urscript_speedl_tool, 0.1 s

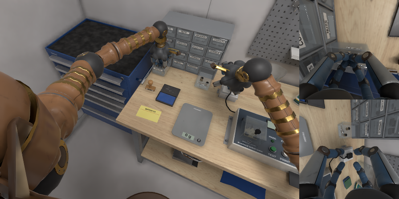R 381 589 568, 13 78 61, 92 -32 22, 49, tips 0 -34 179, 35 0 179, 0 35 179, -35 0 179. L 78 728 846, 9 97 21, 35 16 -92, 4, tips 0 11 176, 12 -1 176, 2 -12 176, -12 1 176. Camera 1668, 0 80 60, 100 0 0

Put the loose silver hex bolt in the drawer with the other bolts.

speedl(in_tool([0.000, 0.000, 0.000, 0.00, 0.00, 0.00]), a=5) # right
rq_move(191) # right
set_thumb([0.000, 0.000, 0.000]) # right
set_index([0.000, 0.000, 0.000]) # right
set_middle([0.000, 0.000, 0.000]) # right
set_ring([0.000, 0.000, 0.000]) # right
speedl(in_tool([0.000, 0.000, 0.000, 0.00, 0.00, 0.00]), a=5) # left
rq_move(255) # left
set_thumb([-0.010, 0.055, 0.030]) # left
set_index([0.105, -0.030, 0.070]) # left
set_middle([0.020, -0.085, 0.055]) # left
set_ring([-0.085, 0.030, 0.050]) # left
